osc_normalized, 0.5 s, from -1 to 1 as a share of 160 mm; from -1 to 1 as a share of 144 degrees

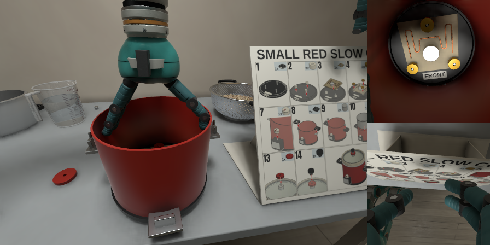R 443 -373 300, -1 0 -100, 13 -99 0, 40, tips 0 -29 145, 12 28 146, -12 28 146. L 433 10 131, 0 3 -100, -13 -99 -3, 126, tips 0 91 132, 12 -84 143, -12 -85 143. Base. Head -8 29. Camera 198 -12 270, 87 -12 -48, -14 -99 0

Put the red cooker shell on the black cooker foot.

[0.000, 0.000, 0.000, 0.000, 0.000, 0.000, 0.37, 0.000, 0.000, 0.000, 0.000, 0.000, 0.000, 0.000, 0.000, 0.000, 0.000, 0.000, -0.002, 0.000, 0.000, 0.000, -1.00, 0.000, -0.239, 0.274, 0.000, 0.178, 0.167, 0.000, 0.196, 0.182, 0.000, 0.000, 0.000, 0.000, 0.000]
